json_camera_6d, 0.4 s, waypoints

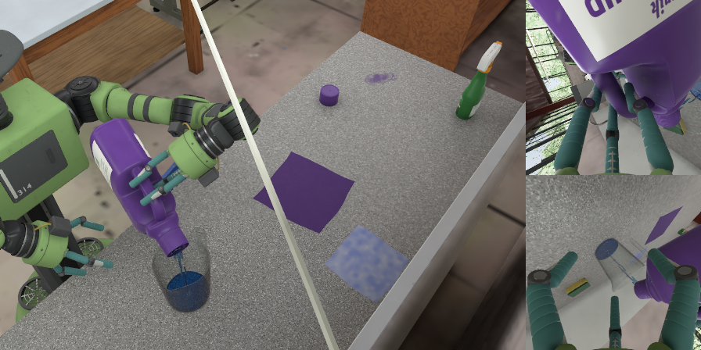R -337 167 1062, 67 28 68, -1 -92 40, 102. L -227 32 984, -80 59 11, 24 14 96, 35. Camera 1070, 1 -64 -77
{"right": {"position": [-0.337, 0.167, 1.062], "rotation": [-0.738, 0.277, 0.615, -0.013, -0.918, 0.397], "gripper": 0.102}, "left": {"position": [-0.227, 0.032, 0.984], "rotation": [-0.554, -0.794, 0.252, 0.240, 0.138, 0.961], "gripper": 0.035}}

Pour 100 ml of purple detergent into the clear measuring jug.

{"right": {"position": [-0.337, 0.166, 1.062], "rotation": [-0.738, 0.277, 0.616, -0.013, -0.918, 0.397], "gripper": 0.102}, "left": {"position": [-0.227, 0.031, 0.983], "rotation": [-0.552, -0.797, 0.246, 0.236, 0.133, 0.963], "gripper": 0.000}}
